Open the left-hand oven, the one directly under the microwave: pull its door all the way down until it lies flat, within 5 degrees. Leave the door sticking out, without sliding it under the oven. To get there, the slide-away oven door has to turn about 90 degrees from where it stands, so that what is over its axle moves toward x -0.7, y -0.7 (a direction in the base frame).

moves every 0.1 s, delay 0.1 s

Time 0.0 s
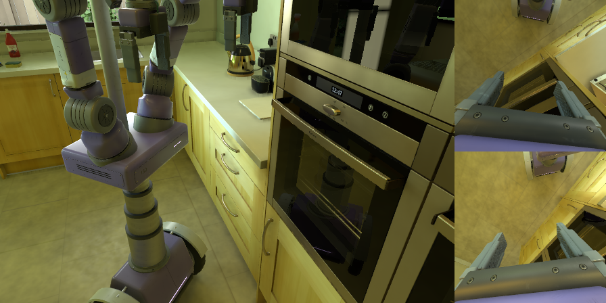C531 R459555419500600500542500591094e401520461 L508551472500600500543500590094e465532519

hold
R500502500 L500503500e500503500
R500509500e500509500 L500509500e500509500
R500517500e500516500 L500516500e500516500
R500523500e499520501 L500523500e498518503
R500525500e499521501 L500526500e497518504
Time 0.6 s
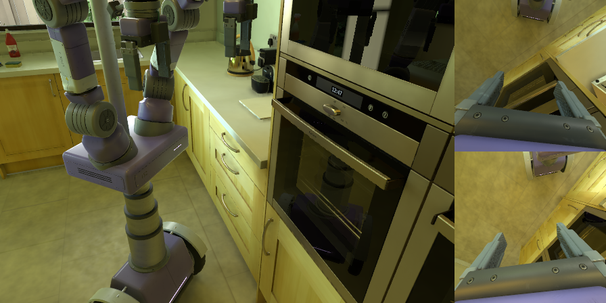C531 R459560419500600500542500591094e401523461 L509556472500600500543500590094e465535519

R500524500e499521501 L500524500e497518503
R500521500e500520500 L500520500e499520501
R500519500e500520500 L500519500e500520500
R500517500e500520499 L500518500e501521499
R500512500e502520499 L500513500e504524495
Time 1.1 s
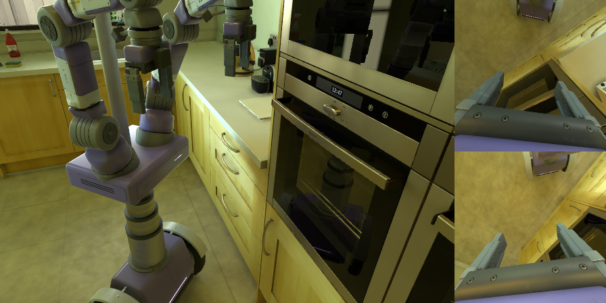C531 R459572419500600500542500591094e400535461 L508568472500600500543500590094e464546520

hold
R500501500
hold
hold
hold
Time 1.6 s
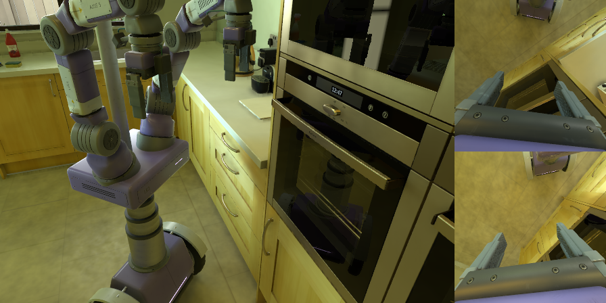C531 R458574419500600500542500591094e401540461 L508570472500600500543500590094e465552519

R507503503502502497500
R514506506504504494493
R522510510507506490500
R529512513509508487489
R531513514509509486500
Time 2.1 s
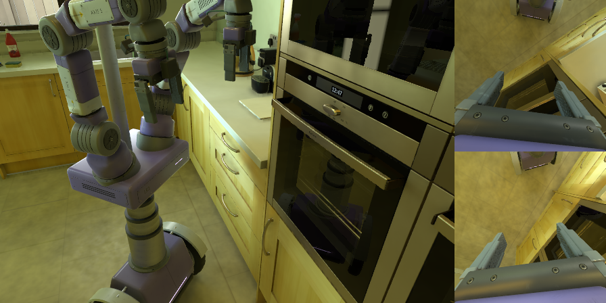C531 R466578423512599507548488587092e400540460 L508571472500600500543500590094e465552519

R531512514509509486494
R532511514509509486500
R532512513509509486496
R532512513509509486500
R531511513509509486495
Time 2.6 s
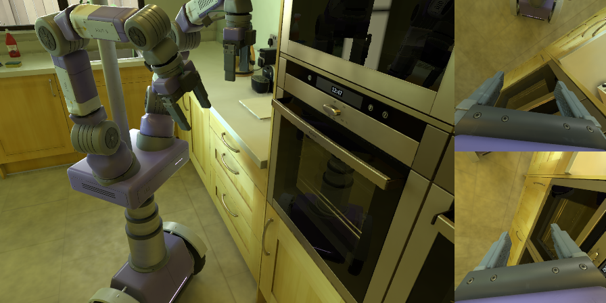C531 R484585430539590518555461574075e398540460 L508571472500600500543500590094e465552519

R531510512509509486500e499500500
R532510512509509486496
R532510512509509486500
R532510512509509486495
R532510511509509486500
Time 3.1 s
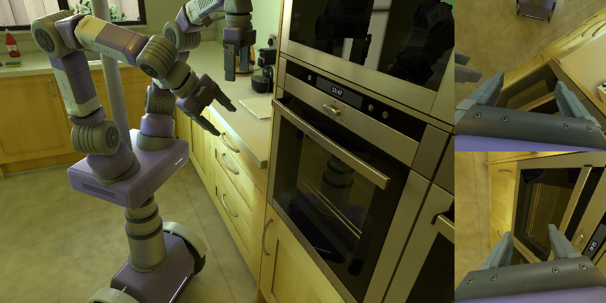C531 R501590436564573523553436555061e397540457 L509571472500600500543500590094e465552519

R531510510509509486496
R531509509509509485500
R532507510509509485500
R533507512509508485500
R533507511509508486500
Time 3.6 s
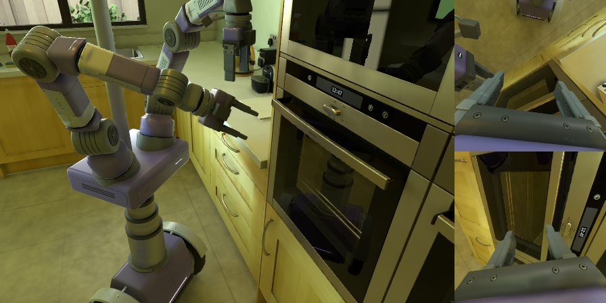C531 R518595441585549521540415534057e395548436 L508571472500600500543500590094e465552519

R532507510509509486500
R532507509509509486500
R532506508509509486500
R531506507509509486500
R528504506509509486500
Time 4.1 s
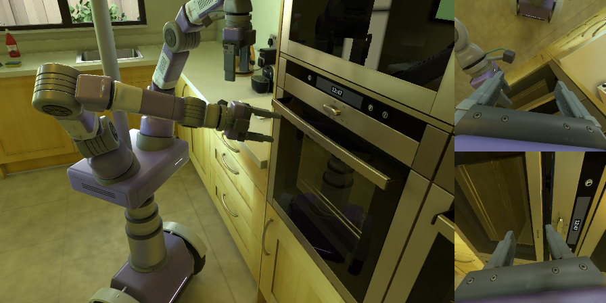C531 R536599445597522511520403514057e409563416 L508571472500600500543500590094e465552519

R523501503509509486500e535538483
R517499501507507489500e527530490
R512499501505505492500
R506499500
hold
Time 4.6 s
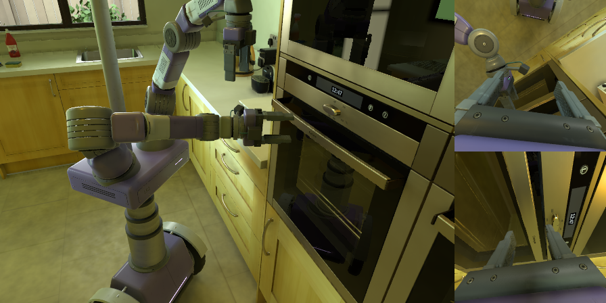C531 R546599446600501500501400500057e426581407 L509571472500600500543500590094e465552519

R500500500500500499500
hold
R500500500
hold
hold
R514500501
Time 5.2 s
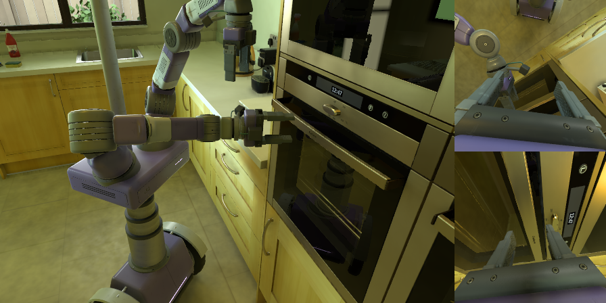C531 R546599446600500499500400500057e426582407 L509571472500600500543500590094e465552519

R528499501
R532500502
R529500501500500500491
R522499501
R515500501
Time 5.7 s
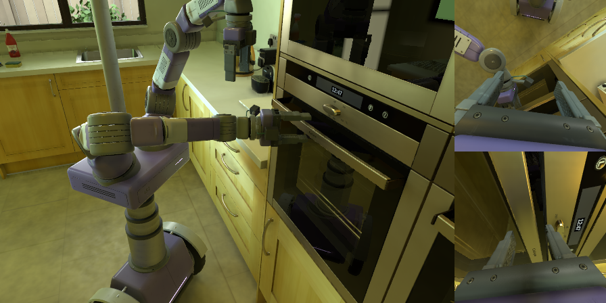C531 R559599446600500499500400500057e436586410 L509571472500600500543500590094e465552519

R508500501
hold
hold
R500500499500500500460
R500500499500500500460
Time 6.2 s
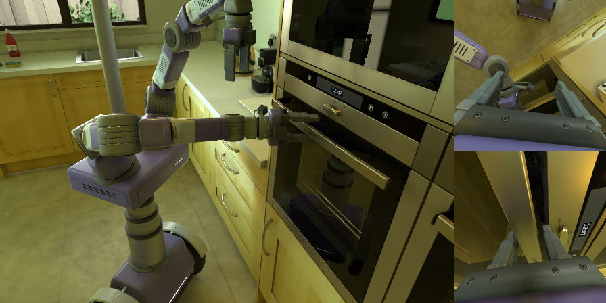C531 R563599446600500499500400500048e440587411 L508571472500600500543500590094e465552519

R500500500500500500466
hold
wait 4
R495501498
R488502495
R479503492
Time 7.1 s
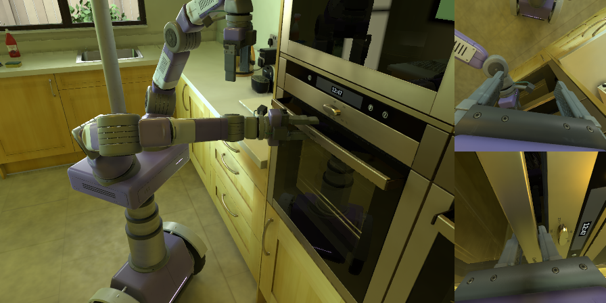C531 R563599446600500500500400500033e439587411 L509571472500600500543500590094e465552519

R472505489
R466508486500500499500
R461511484
R455515482500500499500
R452518481
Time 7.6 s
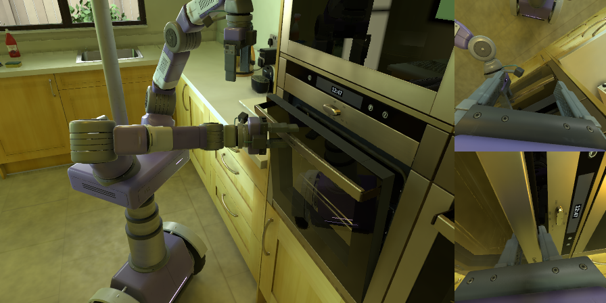C531 R546603440600498500498400499033e427587404 L509571473500600500543500590094e465552519

R451522480501500499500e455517480
R453524481e455522482
R455527482501500499500
R456529483
R458532483501500499500
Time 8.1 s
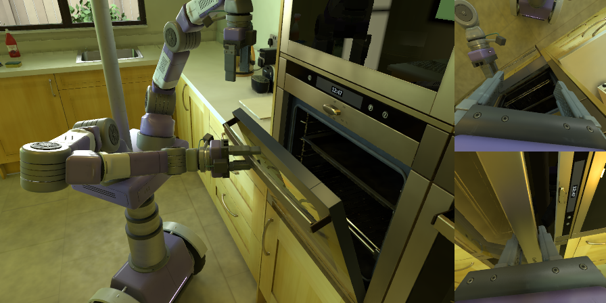C531 R521616431600495500495400498033e402597395 L509571472500600500543500590094e465551519

R460534484
R461536484501501499500
R463539485
R465541486501501499500
R467542487
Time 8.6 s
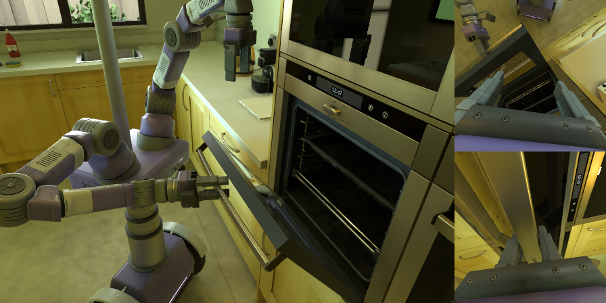C531 R500635423600493500493400498033e377620395 L509571472500600500543500590094e465551519

R470544488501500499500
R472544489501500499500
R478538491501500499500e465566548
R484531493501501500500e478548541
R487528493501502500500e489507512
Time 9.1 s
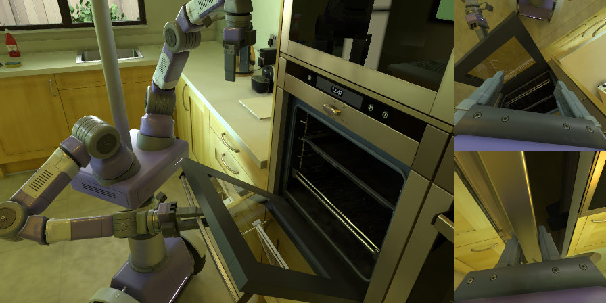C531 R487657419600490501490401497033e354654414 L509571472500600500543500590094e465552519

R486532493e497476488
R485541493501500500500e503475484
R484550492501500500500e507490490
R485554493501500500500e510502494
R488555494500500500500e513511497
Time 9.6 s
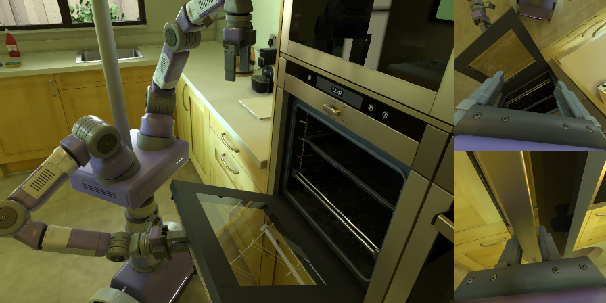C531 R479678416599488499488401496033e354651413 L509571473500600500543500590094e465552519

R491555495501500500500e516519500
R494554496501500500500e517523503
R497549497
R499543498500501500500
R501536499
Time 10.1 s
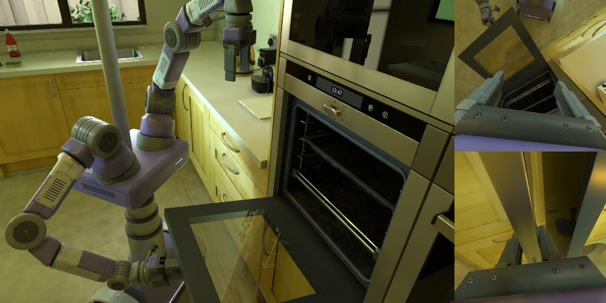C531 R476705415599486500486401495033e362661413 L509571472500600500543500590094e465552519

R501528499
R502521499500500501500e509512506
R501514499e506509505
R501507499
hold
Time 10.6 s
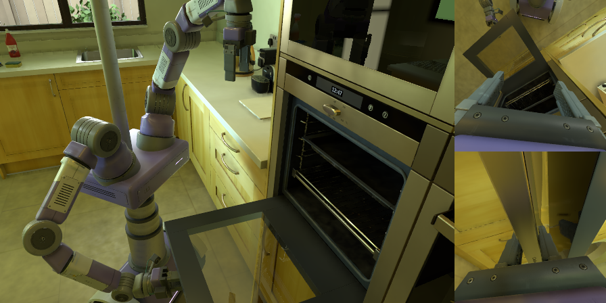C531 R477717415599485500485401495033e369669415 L509571472500600500543500590094e465551519

hold
R500500498500501501513
hold
hold
R500500499
R500500500500500500500
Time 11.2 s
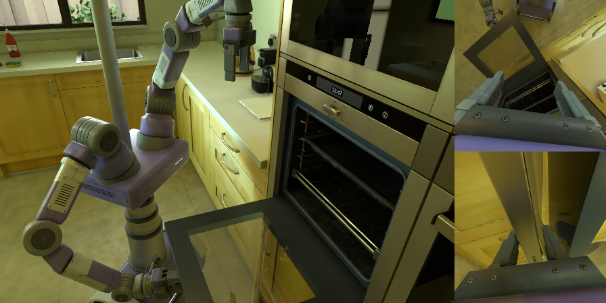C531 R477718415599486499486401495046e370669415 L508571472500600500543500590094e465551519

R494501498
R485502494
R474503489500500501500
R466504486499500503500
R461503484498500506500e477479497
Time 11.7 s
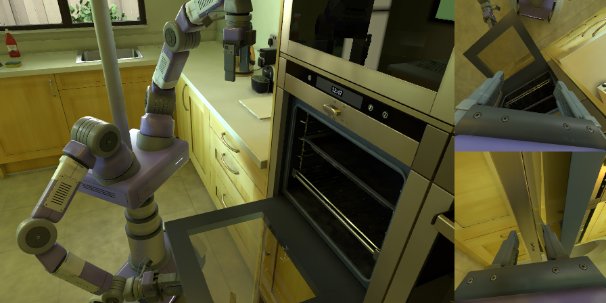C531 R468719412599487499487401495046e367667415 L508571472500600500543500590094e465551519

R459500484497500508540e474474497
R462496486497500507540
R468491488497500506540
R477489491498500504540
R485491494500500501540
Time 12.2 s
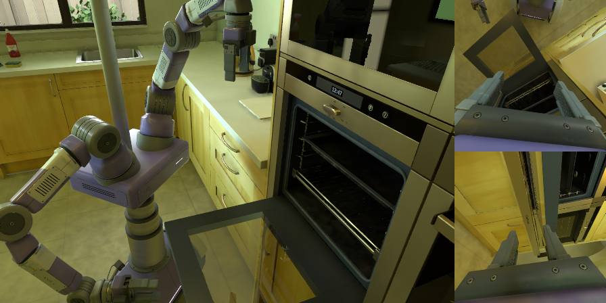C531 R448716405600500499500400500055e354652413 L508571472500600500543500590094e465551519

R493495497500500500532
R498498499
hold
hold
hold
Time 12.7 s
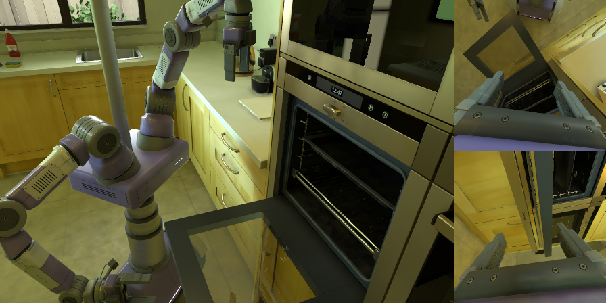C531 R445714404600500499500400500094e352648412 L508571472500600500543500590094e465551519

hold
hold
hold
hold
hold
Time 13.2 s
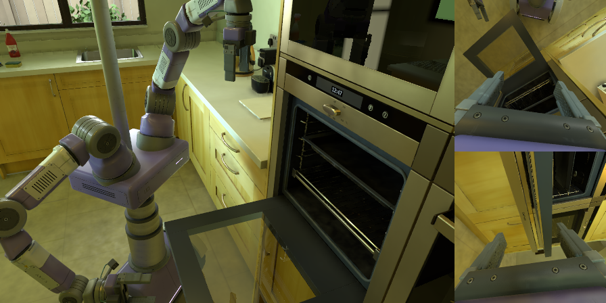C531 R445714404600500499500400500094e352648412 L508571472500600500543500590094e465551519

hold
hold
hold
hold
hold
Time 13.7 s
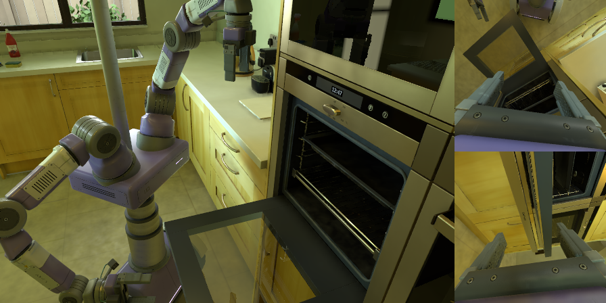C531 R445714404600500499500400500094e352648412 L508571472500600500543500590094e465551519

done
